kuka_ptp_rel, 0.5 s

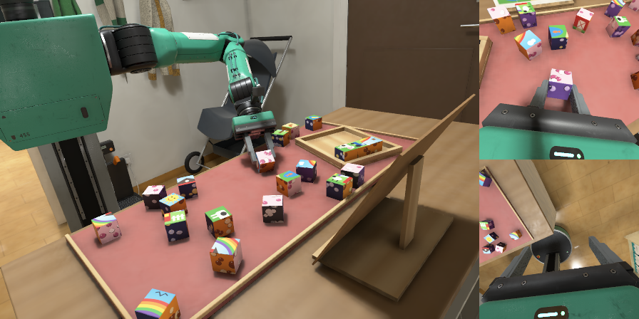R joints 115 45 -89 107 -67 102 -115, 514 -199 330, 0 0 -100, 0 -100 0, 110. L joints 104 116 -129 135 54 -31 17, 403 451 42, 71 -18 -68, -26 -97 -1, 40. Torso joints 588. Base. Camera 1077 72 385, -83 38 -41, 46 88 -11

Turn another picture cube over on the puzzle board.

R: PTP_REL {A1 -0.07, A2 0.06, A3 -0.03, A4 0.06, A5 -0.06, A6 -0.07, A7 -0.01}
L: PTP_REL {A1 -0.30, A2 0.94, A3 -1.14, A4 -0.30, A5 0.08, A6 0.89, A7 -1.36}
L: GRIP(52.0)
